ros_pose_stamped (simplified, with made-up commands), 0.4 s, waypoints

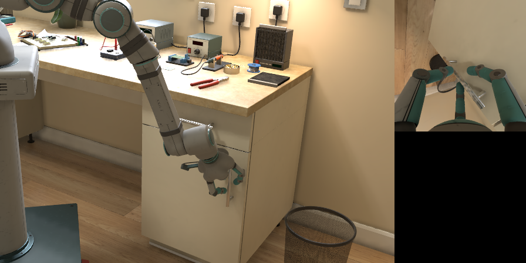R 754 -14 472, 50 40 -77, 61 47 64, 38, tips 0 -29 179, 25 14 178, -25 14 178. Camera 233 -1440 1267, 25 89 -37, 97 -25 5
pose: {position: {x: 0.7540, y: -0.0140, z: 0.4719}, orientation: {x: 0.412, y: 0.845, z: 0.309, w: 0.146}}
gripper: {position: 0.0383}
thumb: {thumb_x: 0.0000, thumb_y: -0.0290, thumb_z: 0.1789}
index: {index_x: 0.0250, index_y: 0.0143, index_z: 0.1784}
middle: {middle_x: -0.0251, middle_y: 0.0144, middle_z: 0.1784}

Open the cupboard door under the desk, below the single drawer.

pose: {position: {x: 0.7577, y: -0.0113, z: 0.4667}, orientation: {x: 0.415, y: 0.844, z: 0.305, w: 0.150}}
gripper: {position: 0.0384}
thumb: {thumb_x: 0.0000, thumb_y: -0.0276, thumb_z: 0.1789}
index: {index_x: 0.0253, index_y: 0.0146, index_z: 0.1785}
middle: {middle_x: -0.0254, middle_y: 0.0146, middle_z: 0.1785}
